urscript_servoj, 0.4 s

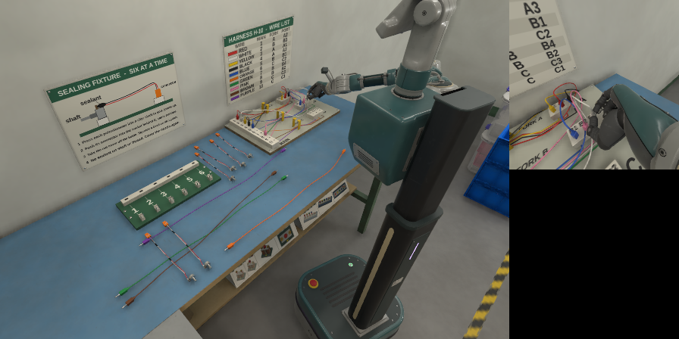R joints 77 49 -99 87 25 -31 129, 713 -175 865, 42 57 -70, 82 -57 3, 0, tips 17 36 105, 18 57 108, 7 45 62, -10 44 56, -22 42 50. Torso joints 651. Base. Camera -445 693 1608, 68 -34 -65, -45 -89 -1
servoj([1.3500, 0.8599, -1.7256, 1.5125, 0.4443, -0.5476, 2.2487])
rq_move(255)
set_thumb([0.017, 0.036, 0.105])
set_index([0.018, 0.057, 0.108])
set_middle([0.007, 0.045, 0.062])
set_ring([-0.010, 0.044, 0.056])
set_little([-0.022, 0.042, 0.050])
set_torso([0.651])
set_base([0.000, 0.000, 0.0000])

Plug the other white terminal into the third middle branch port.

servoj([1.3245, 0.8465, -1.7154, 1.4859, 0.4234, -0.5335, 2.2571])
set_thumb([0.020, 0.047, 0.100])
set_index([0.020, 0.047, 0.102])
set_little([-0.021, 0.042, 0.050])
